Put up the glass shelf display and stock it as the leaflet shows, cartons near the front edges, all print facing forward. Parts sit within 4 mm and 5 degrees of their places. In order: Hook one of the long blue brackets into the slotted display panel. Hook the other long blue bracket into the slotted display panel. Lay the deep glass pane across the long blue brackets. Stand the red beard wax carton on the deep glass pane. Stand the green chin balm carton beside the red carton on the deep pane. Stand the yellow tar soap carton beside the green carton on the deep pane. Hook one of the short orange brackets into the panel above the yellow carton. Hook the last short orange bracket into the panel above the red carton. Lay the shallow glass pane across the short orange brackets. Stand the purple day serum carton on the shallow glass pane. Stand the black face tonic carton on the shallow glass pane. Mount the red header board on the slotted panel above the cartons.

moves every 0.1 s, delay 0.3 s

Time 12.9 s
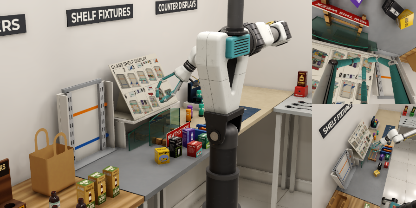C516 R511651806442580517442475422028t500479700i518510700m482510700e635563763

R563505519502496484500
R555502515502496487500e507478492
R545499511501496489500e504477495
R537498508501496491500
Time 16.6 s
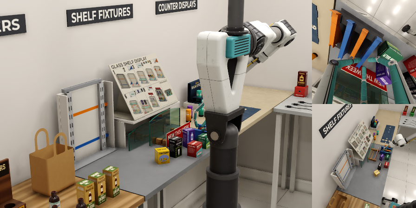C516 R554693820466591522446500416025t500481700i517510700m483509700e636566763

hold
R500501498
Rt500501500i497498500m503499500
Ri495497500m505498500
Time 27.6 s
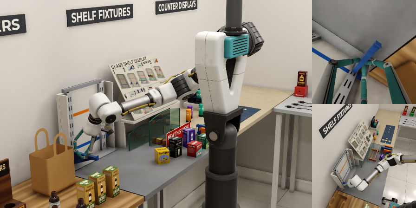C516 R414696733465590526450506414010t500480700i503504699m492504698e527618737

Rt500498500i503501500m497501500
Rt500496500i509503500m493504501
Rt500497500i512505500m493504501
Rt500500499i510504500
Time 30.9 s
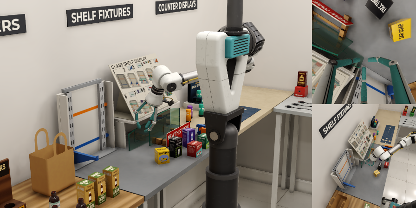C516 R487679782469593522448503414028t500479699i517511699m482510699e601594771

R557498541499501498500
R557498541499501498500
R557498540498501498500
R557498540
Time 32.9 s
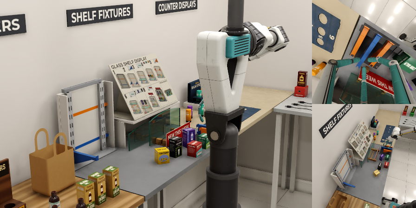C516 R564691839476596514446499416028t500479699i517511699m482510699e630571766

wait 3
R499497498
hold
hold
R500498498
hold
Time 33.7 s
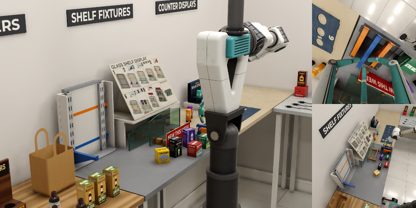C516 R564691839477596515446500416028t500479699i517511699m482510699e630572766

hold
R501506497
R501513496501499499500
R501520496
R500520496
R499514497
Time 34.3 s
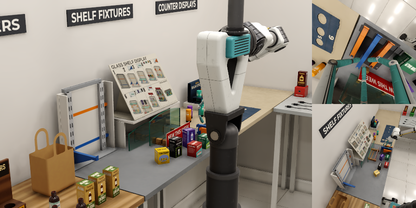C516 R564692839477596515446500416028t500479699i517511699m482510699e629572766

R500506498
hold
Rt500502500i499499500m502499500
Rt500504500i497497500m504498500
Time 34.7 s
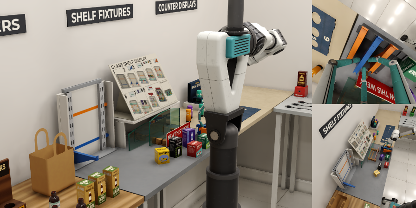C516 R564698838477596515447501415028t500479699i517511699m482510699e628575767

Rt500504500
Rt500505500i497498500m504498500
Rt500499500i496498500m504498500
Rt500499500m499500500
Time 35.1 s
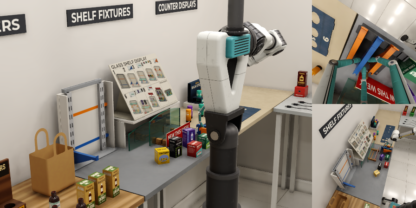C516 R564699838477596515447501415022t500482700i515509699m485509699e628575767

Ri496497500
Rt500504499i499499499m502498499
Rt500508497i494496497m509494497
Rt500512496i490493495m514492495
Rt500512496i489491495m512492495
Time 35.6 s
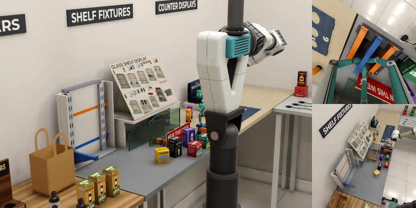C516 R564699838477596515447501415021t500481700i512508700m485509699e628575767

Ri492491497m507492497
Ri495491498m502492499
Ri493493497m507493497
hold
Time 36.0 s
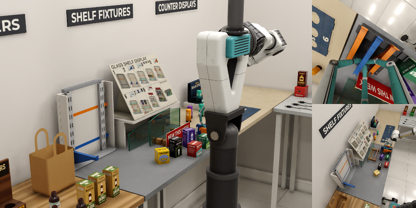C516 R564699838477596515447501415011t500483699i507507697m494507697e628576767

hold
R500489498
R500478498
R498460496i494492497m505492497
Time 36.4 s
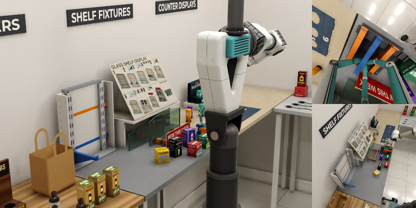C516 R564699838477596515447501415011t500483699i506507698m495507697e628576767

R495448492
R483446482
R471453472
R459469461
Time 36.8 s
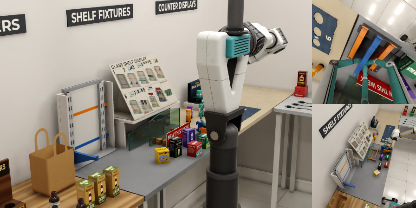C516 R563691838477596515446501416010t500483699i506507698m495507697e631570765

R452483455
R448494451
R447498450500500500500
R447500449e484517508
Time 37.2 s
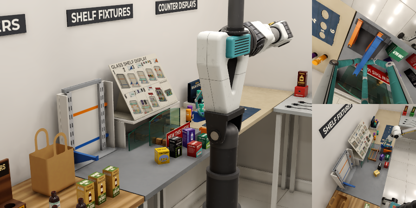C516 R554677829478596515447501416010t500483699i506507698m495507697e633565764

R447500449
R447500450
R447500450
R447500450
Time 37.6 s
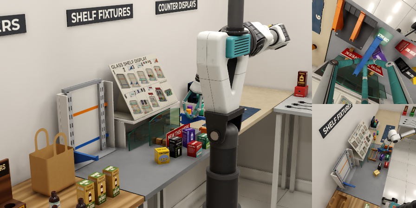C516 R536677813478596515446501416010t500483699i506507698m495507697e629571767

R447500450501500500500i495491497m505491497
R447500450e463529508
R447500450
R446500452
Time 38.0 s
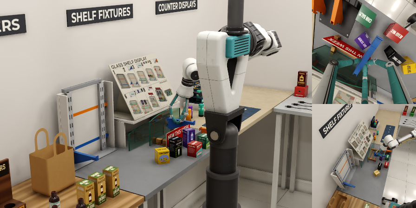C516 R519678796478596515446501416010t500483699i506507698m495507697e619580770

R445501453
R442502460
R438505467501501500500
R434507479
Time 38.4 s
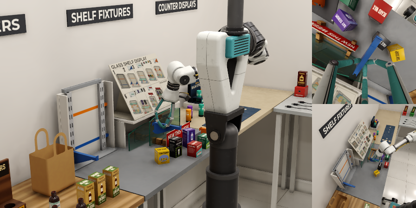C516 R501678781478596516446502416010t500483699i506507698m495507697e604591772

R432509489
R432511499
R435512505m504491497e439512489
R444514508e447508489
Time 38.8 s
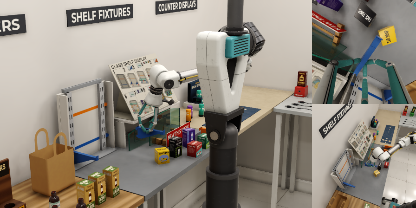C516 R480680771479596517446503416010t500483699i506507698m495507697e583601770

R454514510
R463516512
R470517512
R475517512
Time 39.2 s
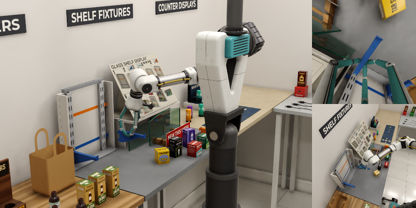C516 R459685772479596517446503416010t500483699i506506697m495506697e564605766

R480514510
R488509506
hold
R499500500
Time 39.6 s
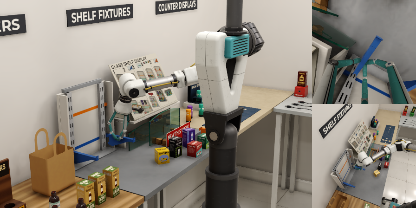C516 R449691777479596517446503416010t500483699i506506697m495506697e554607762

hold
hold
R498498499500500499500
R497498500501500498500
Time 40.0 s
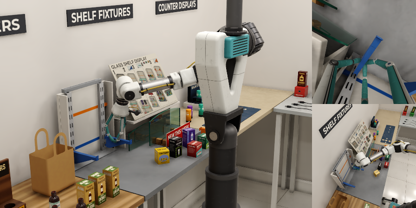C516 R446693778478596517446503416010t500483699i506506697m495506697e553608761

R496498501501501497500
R496498501i496491497m503491497
R496498501
R496498502
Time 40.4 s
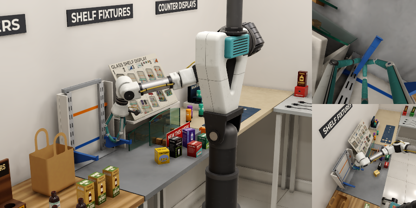C516 R446693779480596517446504416010t500483699i506506697m495506697e551607761

R495498502
R495498501
hold
R499498500
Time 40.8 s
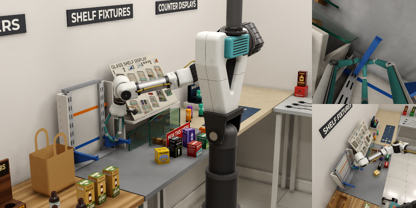C516 R445693780481597518445505417010t500483699i506506697m495506697e548607760

hold
hold
hold
R499498499
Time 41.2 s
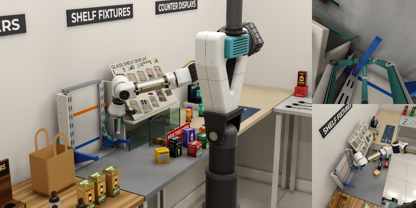C516 R443693780481597518445505417010t500483699i506506697m495506697e547607759

R497498500
R496498501
R496499501
R498501501
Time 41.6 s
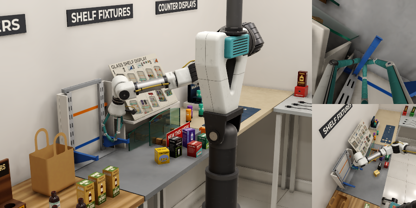C516 R443693780481597518445505417010t500483699i506506697m495506697e547607759

R500504499
R500505499t500513496m502491498
R500506498
hold
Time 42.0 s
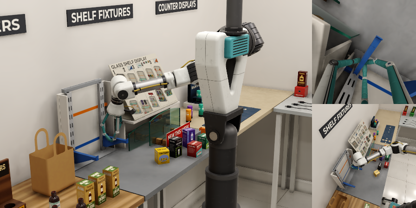C516 R442694781481597518445505417010t500483699i506506697m495506697e546607759

R500501499t500512497i493494497m506494497
hold
hold
hold
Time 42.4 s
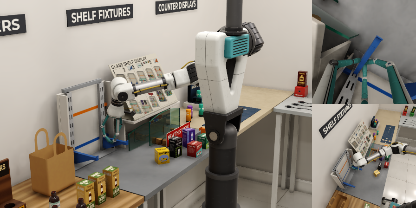C516 R442696781481597518445505417010t500483699i506506697m494506697e545608758

Rt500511497i494493497
Rt500507498i498495499m501495499
Rt500501499i506500501m493500501
Rt500497500i511503502m488503502
Rt500497501i512503502m487503503
Rt500497501i510503502m490503502
Ri503501501m497501501
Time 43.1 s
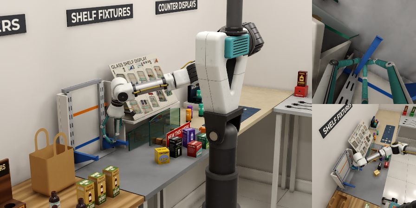C516 R442696781481597518445505417014t500482699i508508698m492508697e545608758

Rt500500499
R501499498500500499500t500501500m501500500
hold
Ri499500499
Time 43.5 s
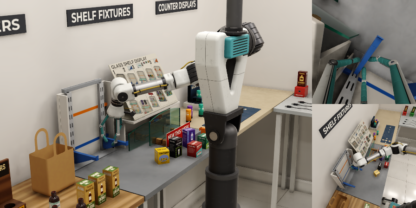C516 R442696781481597518445505417030t500479700i519510700m481511700e545608758

hold
hold
R503490497
R506481495
R510470495
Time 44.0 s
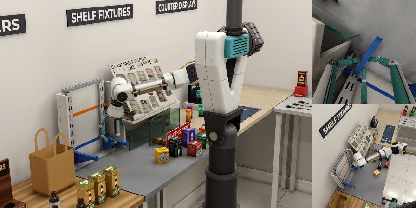C516 R442696781482597518445505417028t500480700i517510699m482511700e545608758

R513462495
R516452498
R519445501e522477520
R522439505
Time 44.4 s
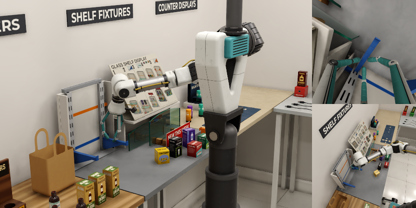C516 R445688780482597518445505417028t500480700i517510699m482511700e549605761

R525436508500502500500
R529439513499506501500
R533447517497512501500t500503500i498499501m503498500
R534462522496517502500t500504499i497498500m504497499
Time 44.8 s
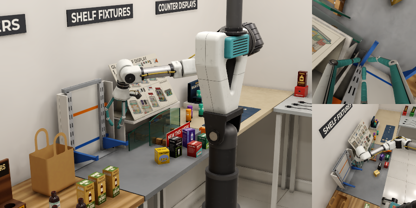C516 R451669782482597518445505417028t500480700i517510699m482511700e557597768

R534477523495520503500t500508497i491495497m510494496
R532489524495522503500t500502499i498499499m502499499
R531495524495523503500t500498501i501500501m499501501
R530497524495524503500
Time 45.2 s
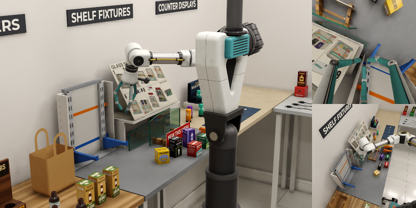C516 R462655788482597518432501427018t500485699i514508699m487508698e567592772

R530499524495524503500i502501501
R530499524495524503500e525495503
R530499524495523503500
R530498524495523503500
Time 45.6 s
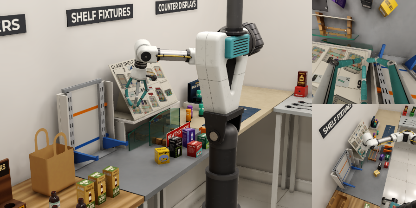C516 R473654797483597516415494448021t500483700i514508700m486508699e576591774

R530498524495523503500
R530498524495524504500
R530498524495524504500
R530499524495524504500
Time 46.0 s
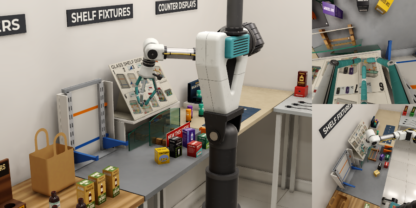C516 R482654805484598515404488473021t500483700i515508700m486508699e584590774

R529498524495523503500
R530498524495523503500
R530499524495523503500
R530499524495524503500
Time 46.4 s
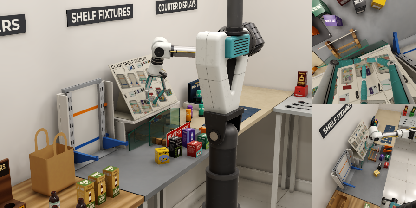C516 R492654814483598514401483501021t500483700i515508700m486508699e592588775

R530499524495524503500
R529501524495523503500
R527504524496522503500
R519516522497518503500e505500499
